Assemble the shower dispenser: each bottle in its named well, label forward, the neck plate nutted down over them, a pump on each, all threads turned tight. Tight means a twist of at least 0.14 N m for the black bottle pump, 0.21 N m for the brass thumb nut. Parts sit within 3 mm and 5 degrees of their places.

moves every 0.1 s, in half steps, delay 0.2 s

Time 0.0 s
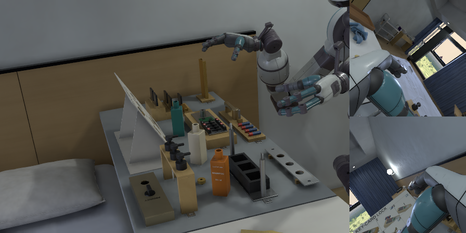C521 R531610706436524427424471557119t521486652i530630654m506630655e615701789 L561610552403517516516498599119t521513652i530370654m506370654e666706574

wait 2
R500502500 L500502500
Re508498501 Le505498508
Re514494503 Le507496511
Re516492504 Le509494515
Re518492504 Le512496517
Re523490506 Le514494519
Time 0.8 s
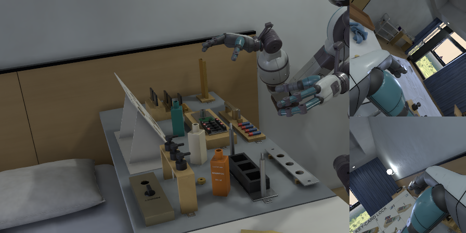C521 R531610706436524427424471557119t521486652i530630654m506630655e616701789 L561610552403517516516498599119t521513652i530370654m506370654e667706575

Re527488506 Le514492523
Re529486507 L500502500e516492525
Re531486507 Le519490526
R500502500e533484507 Le521488528
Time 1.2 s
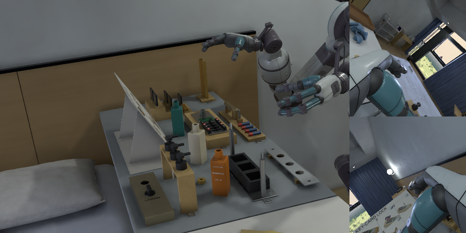C521 R531610706436524427424470557119t521486652i530630654m506630655e620699790 L561610552403517516516498599119t521513652i530370654m506370654e669704579

Re537482507 L500502500e521486532
R500502500e539478506 Le521484534
Re539476506 Le523482536
Re541476506 Le526480538
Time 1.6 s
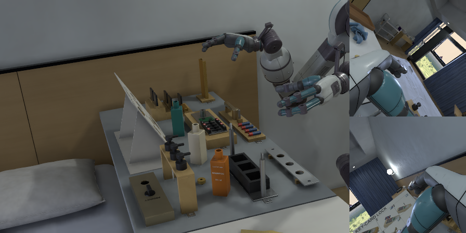C521 R531611706436524427424471557119t521486652i530630654m506630655e627696791 L561610552403517516516498599119t521513652i530370654m506370654e673702584

Re541474506 Le526478538
Re541472506 Le526478538
Re539472506 L502502500e524476538
R500502500e539472504 Le524476538
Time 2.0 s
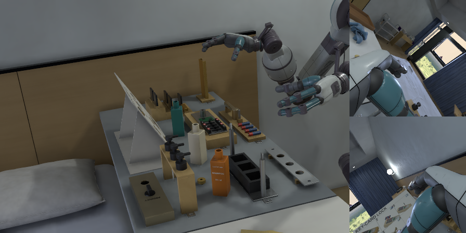C521 R531611706436524427424470557119t521486652i530630654m506630655e635691793 L561610552403517516516498599119t521513652i530370654m506370654e678698592

Re539470504 Le522474538
Re538468502 Le522472538
Re538466502 L500502500e524470538
R500502500e538466502 Le524468538
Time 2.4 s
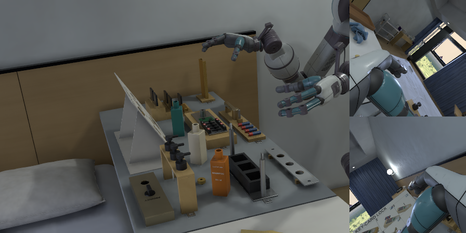C521 R531611706436524427424471557119t521486652i530630654m506630655e642685794 L561610552403517516516498599119t521513652i530370654m506370654e683693599

Re538464502 Le523466536
Re538464500 Le521466536
Re538462500 Le521464536
Re538460498 Le521462536
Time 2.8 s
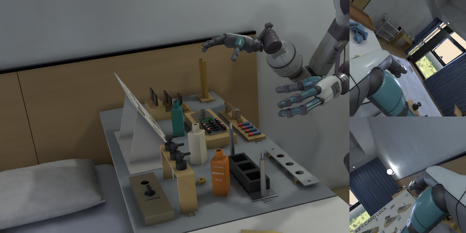C521 R531611706436524427424471557119t521486652i530630654m506630655e650678795 L561610552403517516516498599119t521513652i530370654m506370654e688687606

Re538458498 Le521460536
Re536456499 Le521460534
Re536456497 Le519460534
Re534456497 L502500500e519458532
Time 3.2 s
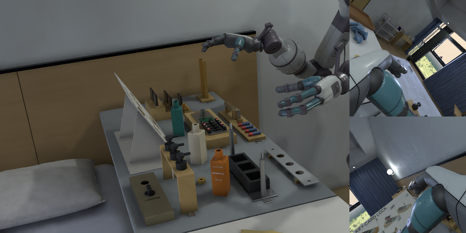C521 R531611706436524427424471557119t521486652i530630654m506630655e658670794 L561610552403517516516498599119t521513652i530370654m506370654e692679614

R500500500e532454495 Le517458531
Re530456495 Le517460527
R500500500e526462496 Le512466523
R500500500e520470494 L500500502e510472517
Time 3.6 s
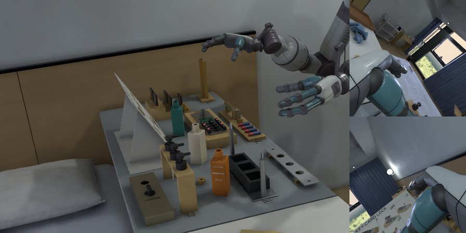C521 R531611706436524427424470557119t521486652i530630654m506630655e665661794 L561610552403517516516498599119t521513652i530370654m506370654e696671620

Re514476495 Le505478514
R498496500e510480495 L500496500e503482510
R500496500e508484497 Le501486508
Re506486497
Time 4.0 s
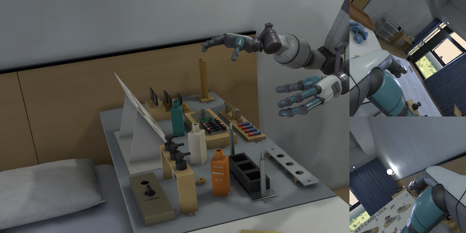C521 R531611706436524427424470557119t521486652i530630654m506630655e670655793 L561610552403517516516498599119t521513652i530370654m506370654e698665624

R500496500 L500496500
L500496500
hold
hold
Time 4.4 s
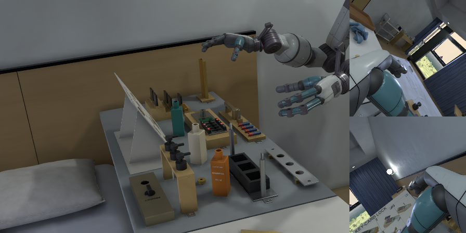C521 R531611706436524427424471557119t521486652i530630654m506630655e671652792 L561610552403517516516498599119t521513652i530370654m506370654e699663626

hold
hold
hold
L489498509497502494500t500497501i500503501m500503500e502494480
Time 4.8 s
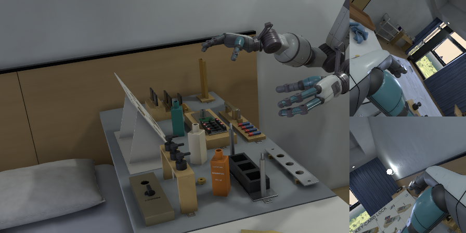C521 R531611706436524427424471557119t521486652i530630654m506630655e671652792 L561610552403517516516498599119t521513652i530370654m506370654e699663626

L476500522495502486500t500494501i500507501m500507500e506490455
L454500543490504477500t500491501i500509501m500510500e499482426
L437506558485504467500t500490500i500509500m500511500e469482431
L420506572480506460500t500490500i500509500m500510500e420486465
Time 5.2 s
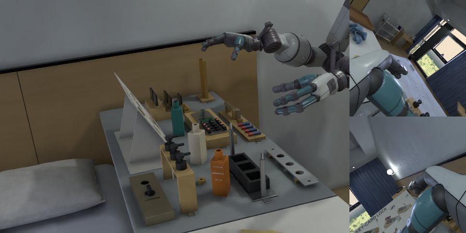C521 R531610706436524427424471557119t521486652i530630654m506630655e671652792 L558610555404523516517499599113t522509653i530377655m506375654e699662622

L411512583478508454500t500490500i500510500m500510500e392488486
R498502502 L406516589475508452500t500489500i500510500m500510500e386482485
L408518587474508454500t500495500i500503500m500505500
L410520585472508456500t500496500i500503500m500504500
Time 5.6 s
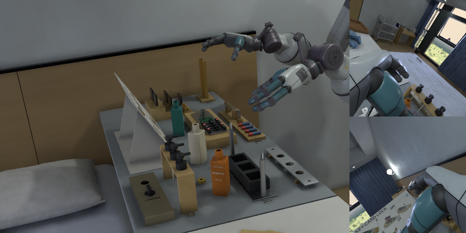C521 R531611706436524427424471557119t521486652i530630654m506630655e671652792 L542614570416551515522507597086t522495653i530389655m506389654e687659614

L412526585472508456500t500497500m500501500
L410530587470506459500t500489500i500507500m500504500e394464500
L410534587470506459500t500499500i500501500m500501500e396460506
L410538587468508461500
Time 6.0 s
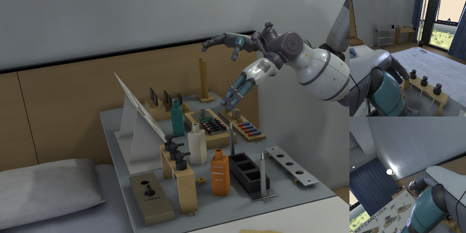C521 R531611706436524427424471557119t521486652i530630654m506630655e671652792 L525620586436577505530519594075t522489653i530394655m506394654e665654612

L414540584468508463500i500498500
L421542578469506469500
L430536569471506473500
L449528551478504480500
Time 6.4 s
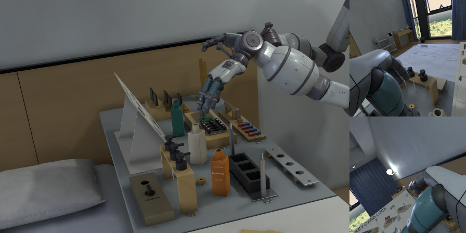C521 R531611706436524427424471557119t521486652i530630654m506630655e671652792 L508629603459590488540530587074t522489653i530395655m506395654e644646615

L467518533487504487500
L485510515
hold
L500498500
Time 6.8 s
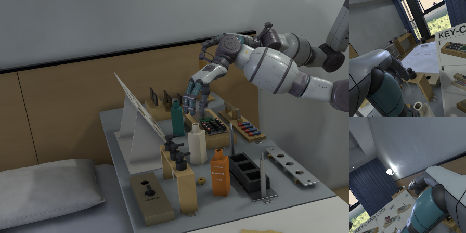C521 R531611706436524427424471557119t521486652i530630654m506630655e671652792 L499634612471593476547536581074t522489653i530395655m506395654e632640621

hold
L498500500500500500500
L500498500
L500502500
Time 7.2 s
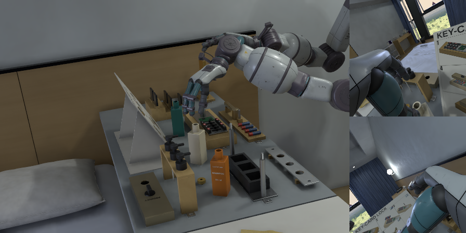C521 R531610706436524427424471557119t521486652i530630654m506630655e671652792 L499634612470593477547536581074t522489653i530395655m506395654e632640621

L498510500
L496526498e507504493
L494544499498500502500
L496562498
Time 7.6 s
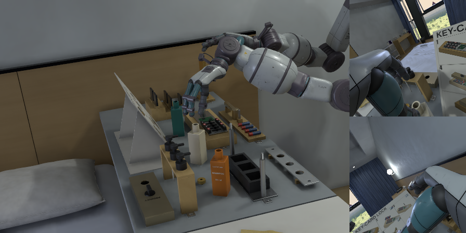C521 R531610706436524427424471557119t521486652i530630654m506630655e671651792 L498636612470593476547536581074t522489653i530395655m506395654e632640622

L498572500
R500498500 L500572500
L500570500
L500558500e514508497
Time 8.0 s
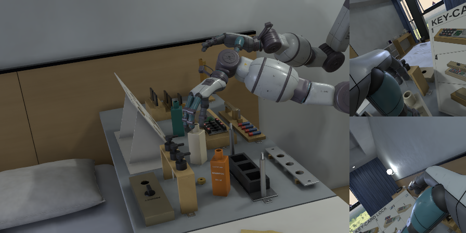C521 R531610706436524427424471557119t521486652i530630654m506630655e671652792 L497648612470592476546536581074t522489653i530395655m506395654e635642622

L500542500
L500522498
L500510500
hold
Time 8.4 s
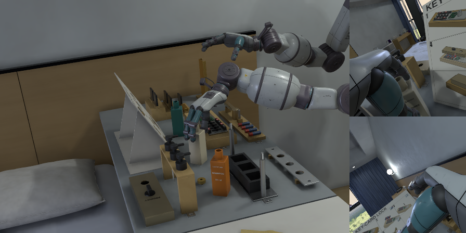C521 R531610706436524427424471557119t521486652i530630654m506630655e671652792 L497659612470592476546537581074t522489653i530395655m506395654e638644622

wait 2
Lt500498500m500502500
Lt500495500i500504500m500505500
Lt500491500i500507500m500508500
Lt500489500i500510500m500510500
Lt500489500i500511500m500511500
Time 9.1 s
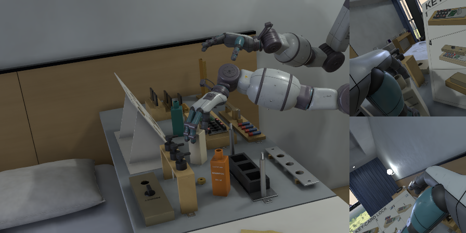C521 R531610706436524427424471557119t521486652i530630654m506630655e671652792 L497660612470592476546537581071t522487653i530396655m506397654e638644622

Lt500491500i500511500m500511500
Lt500492500i500506500m500505500
Lt500499499i500502499m500500499
Lt500492498i500505498m500501498
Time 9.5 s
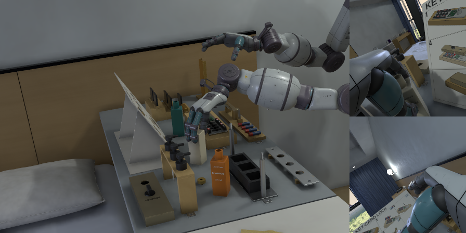C521 R531610706436524427424471557119t521486652i530630654m506630655e671652792 L497660612470592476546537581047t522476654i530408655m506409655e638644622

Lt501486497i500509498m500504498
Lt501485497i500510498m500505499
L500494500t501484497i500511498m500506499
L502484498500502500500
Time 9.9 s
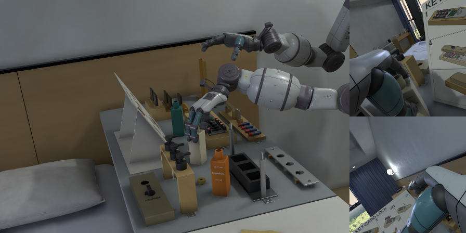C521 R531610706436524427424471557119t521486652i530630654m506630655e671652792 L497660612470592476546537581046t521475653i530410654m506410654e638644622

L509462491500504500500
L518442482500508500500
L533424469500514500500
L546418455502520500500e536500432
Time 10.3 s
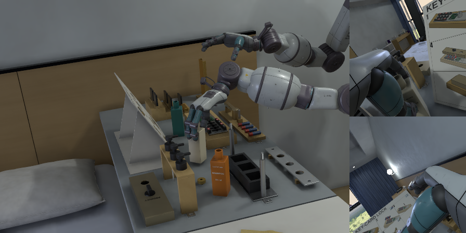C521 R531610706436524427424471557119t521486652i530630654m506630655e671652792 L498656611469592476547537580045t522475653i530411654m506411654e639644621

L560424438502524500500e556500410
L572438429500530500500e573498397
L583462420500534498500e596498387
L588480415500536498500e613490379
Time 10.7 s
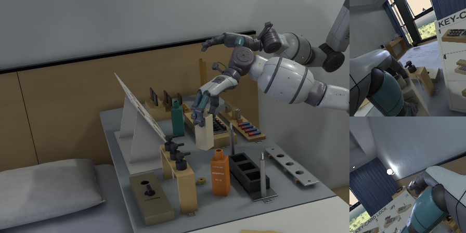C521 R531610706436524427424471557119t521486652i530630654m506630655e671651792 L506641603466592480557536574045t521475653i530411654m506411654e646644608

L592494411502538500500
L592504411502540500500
L592510409502540500500
L592512409502538500500
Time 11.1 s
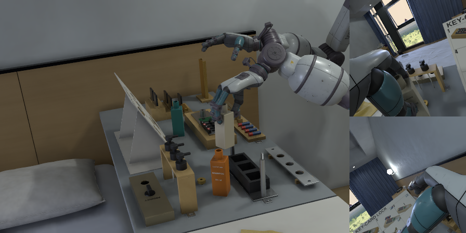C521 R531610706436524427423471557119t521486652i530630654m506630655e671651793 L523636587463592488573537557044t521475653i530411654m506411654e667642585

L584510416502536500500
L575510427502532500500
L555506445502524500500e582428432
L537504462502514500500e552446455
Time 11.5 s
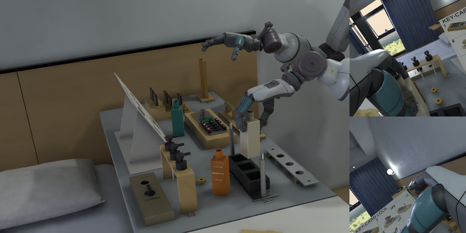C521 R531610706436524427423471557119t521486652i530630654m506630655e671651793 L541638570462592498586536536044t521475653i530411654m506411654e695631563

L516502480500508500500e524472478
L505504493500502498500e509490491
Le500498498
L500498500
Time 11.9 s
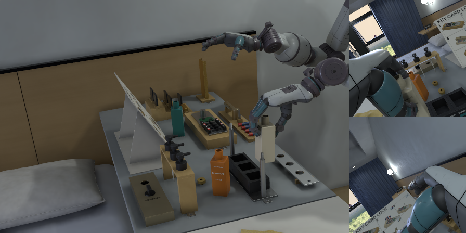C521 R531610706436524427424471557119t521486652i530630654m506630655e671651792 L550638562461592504590537525044t521475653i530411654m506411654e707620553

hold
hold
hold
L502502500
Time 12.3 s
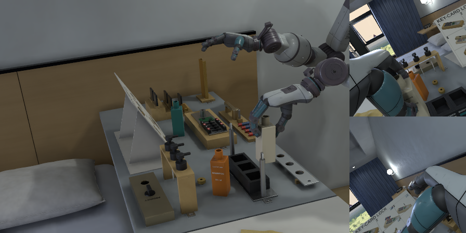C521 R531610706436524427424471557119t521486652i530630654m506630655e671651792 L550639562462592504590536525044t521475653i530411654m506411654e707620552

hold
hold
hold
L491502507
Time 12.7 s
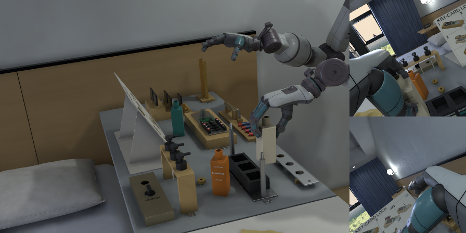C521 R531610706436524427424471557119t521486652i530630654m506630655e671651792 L550639562462592504590536525044t521475653i530411654m506411654e707620553

L478506518t502483497
L461514534500500498500
L450518545500500496500
L446522547502500496500
L450524543
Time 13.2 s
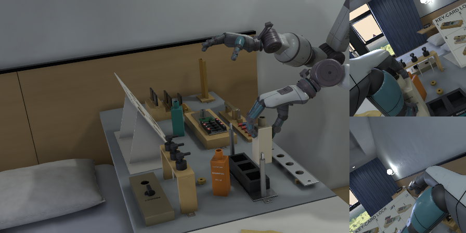C521 R531610706436524427424471557119t521486652i530630654m506630655e671651792 L546641566463593504590535525044t522475653i530411654m506411654e703622554

L467520531
L482516518500500500500
hold
hold
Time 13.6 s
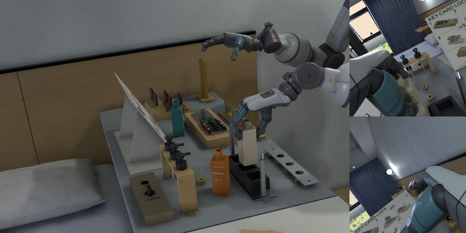C521 R531610706436524427424471557119t521486652i530630654m506630655e671651792 L537645574465593504591533525044t522475653i530411654m506411654e692627559

hold
L500502500
hold
L500500500
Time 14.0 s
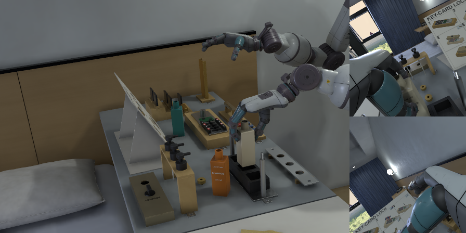C521 R531610706436524427424471557119t521486652i530630654m506630655e671651792 L536646575465593504591533525044t522475653i530411654m506411654e691627560

hold
L500496498
hold
hold
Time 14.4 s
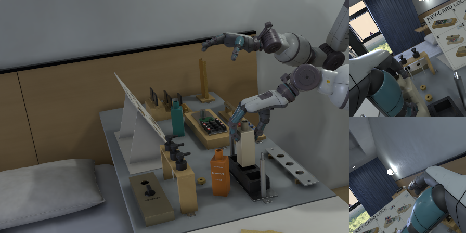C521 R531610706436524427424471557119t521486652i530630654m506630655e671651792 L536646575465593504591533525044t522475653i530411654m506411654e691627560

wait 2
L500504500500502498500
L500508500
L500510500498502498500
L500512500
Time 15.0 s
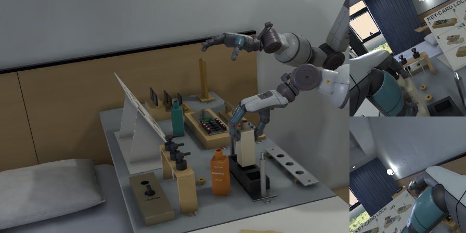C521 R531610706436524427424471557119t521486652i530630654m506630655e671651792 L536646575465594504591533525044t522475653i530411654m506411654e691627559

L500512500
L502512500
L502512500
L500512500
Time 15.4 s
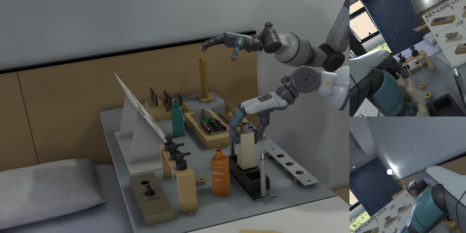C521 R531610706436524427424471557119t521486652i530630654m506630655e671651792 L536649574466594504592532524044t522475653i530411654m506411654e691627559

L500512502
L500512502
L500512500
L500512500
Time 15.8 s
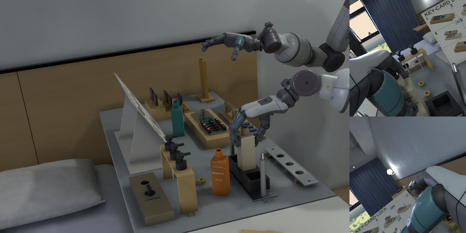C521 R531610706436524427424471557119t521486652i530630654m506630655e671651792 L536651575466594504592532524044t522475653i530411654m506411654e691628560

L500512500
L500512500
L500512500
L500510500
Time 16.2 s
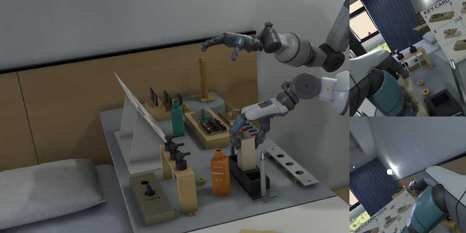C521 R531610706436524427424471557119t521486652i530630654m506630655e671651792 L536653575466594504592532524044t522475653i530411654m506411654e691629561

L500510500
L500510500
L500512500
L500512500
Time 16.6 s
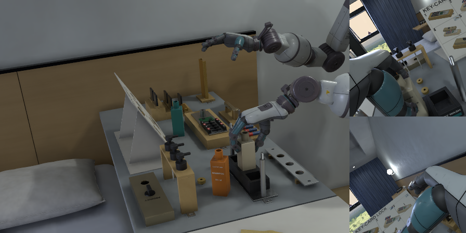C521 R531610706436524427424471557119t521486652i530630654m506630655e671651792 L536656575466594504592532524044t522475653i530411654m506411654e692630562

L500512500
L500510500
hold
hold
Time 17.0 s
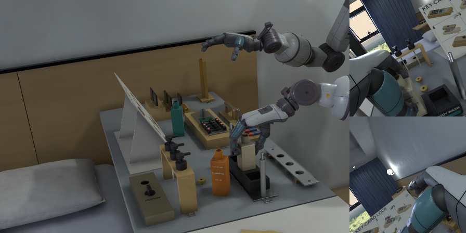C521 R531610706436524427424471557119t521486652i530630654m506630655e671651792 L536658575466594504592532524044t522475653i530411654m506411654e692630562

hold
hold
L500500500
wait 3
L500500500
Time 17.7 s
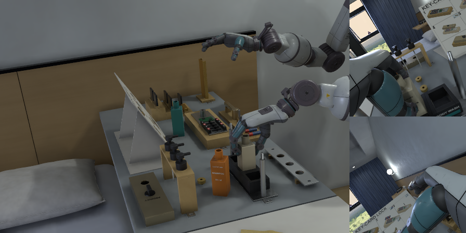C521 R531610706436524427424471557119t521486652i530630654m506630655e671651792 L536658575466594504592532524044t522475653i530411654m506411654e692630563

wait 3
L500502500t501488498i499507499m500503500
L500504500500502500500t500497500i500502500m500501500
Lt500501500i501500500m500499500
L500504498i500499500
Lt500501500m500499500
R500500502502500500500 L500500500t500501500i500499500m500499500
R509498513508496495500 L500484500t500503500i500497500m500497500
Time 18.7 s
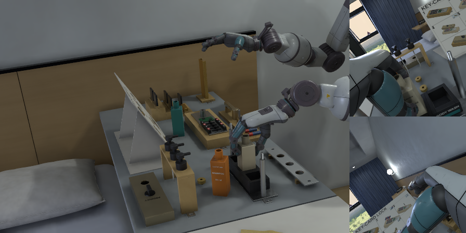C521 R531610706436524427424471557119t521486652i530630654m506630655e671651792 L536659575466594504592532523047t522477653i530409654m506409654e692630562

R521500528519492490500 L500464502500498500500t500507500i500492500m500493500
R537500555537488484500e488432624 L497436506t500507500i500492500m500492500
R551508578552482479500e497418639 L492420517500500500500t499500500i500499500m500499500
R565510590564476478500e509412636 L481418536498502500500t500501500i500499500m500498500
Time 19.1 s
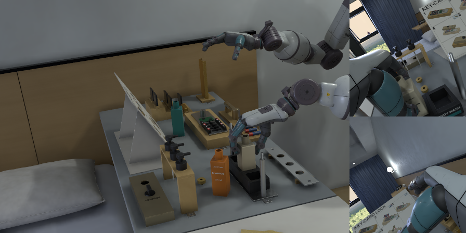C521 R533610708438530427421470554119t521486652i530630654m506630655e670648800 L536656574466594504592532524055t522480653i530405654m506406654e692629561

R571518594572474479500e519416619 L470434561498504500500t500504500i500496500m500495500
R573522594577474485500e525410614 L456452585498506500500t500507500i500493500m500492500
R573528594577474491500 L445468602498508500500
R573534594576474497500 L440482612496508500500
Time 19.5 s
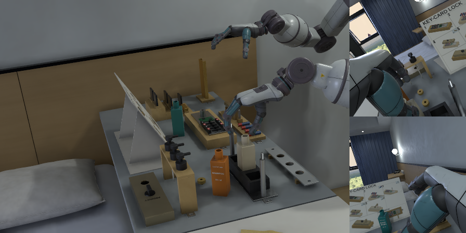C521 R545614725454565440411463529119t521486652i530630654m506630654e672632825 L532641581465594504592533522063t522484653i530400654m506400654e685627560

R573540592574476501500 L439486616496508500500
R498500504500500500500 L505500491500500500500
R500502504
hold
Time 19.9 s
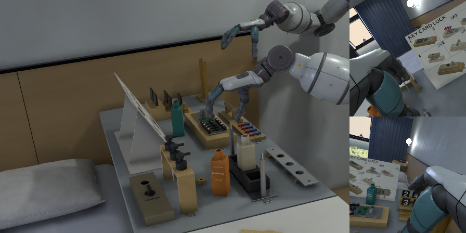C521 R556619738462584462408460504119t521486652i530630654m506630654e675618841 L521636602466594503593533517074t521489653i530395654m506395654e668631570

R500500504
L494502505
R496504502
Re503512490
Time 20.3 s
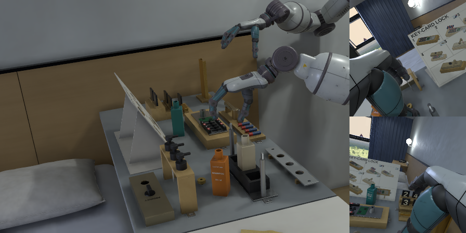C521 R556618738462584462408460504119t521486652i530630654m506630654e675618841 L525636596465594504592534518074t521489653i530395654m506395654e673630566

Re506522483
R498502504e508526479
hold
hold
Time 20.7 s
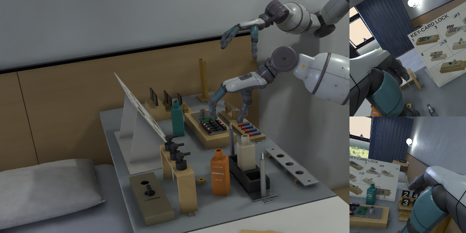C521 R556619739462584462408460504119t521486652i530630654m506630654e676620839 L525636596465594504592533518074t521489653i530395654m506395654e673630566

hold
hold
hold
Re505518486
